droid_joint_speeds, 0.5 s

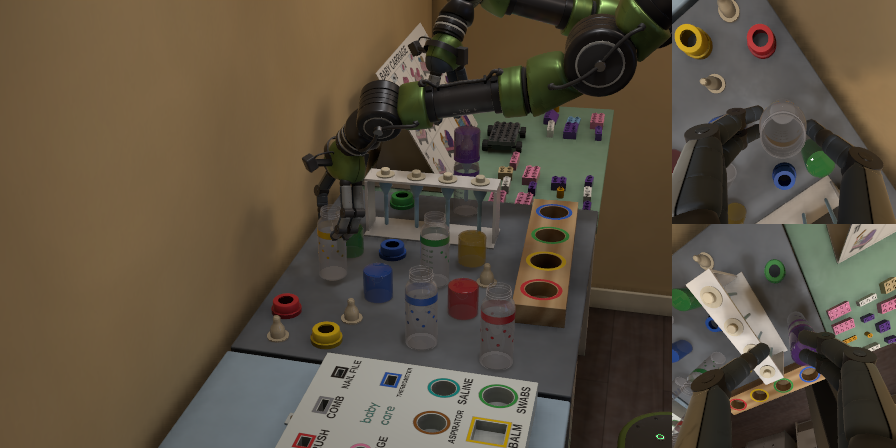R joints -13 23 84 32 -83 128, 619 -41 215, 0 0 -100, -38 -93 1, 31, tips 0 -25 145, 12 24 146, -12 24 146. L joints 4 36 44 27 -44 115, 755 254 108, 18 20 -96, 74 -67 0, 43, tips 0 30 145, 12 -30 147, -12 -30 147. Torso joints 765. Base. Camera 280 1614 831, 29 -85 -45, -95 -30 -5

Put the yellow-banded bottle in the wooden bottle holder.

[-0.18, 0.31, -0.78, 0.04, 0.43, -0.19, 0.75, 0.000, 0.000, 0.002, 0.000, 0.002, 0.002, 0.000, 0.002, 0.002, -0.04, -0.45, 1.23, -0.22, -0.71, 0.37, 0.78, 0.000, 0.000, 0.000, 0.000, 0.003, 0.000, 0.000, 0.003, 0.000, 0.000, 0.000, 0.000, 0.000]
